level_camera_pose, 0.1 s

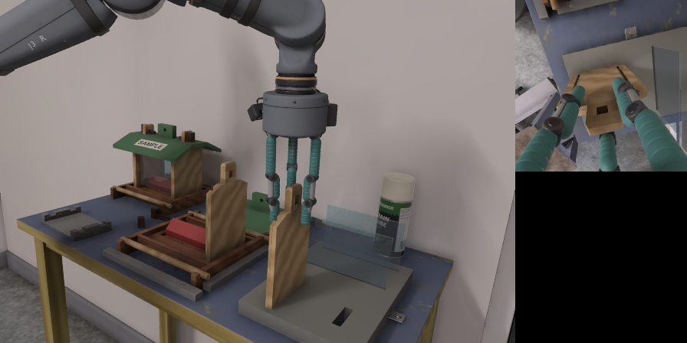R 66 231 615, 3 100 4, 8 -4 100, 43. Base. Camera 385, 1 26 97, 100 -5 0
R516558404503600504508496600043 B500500500

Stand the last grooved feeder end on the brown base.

hold
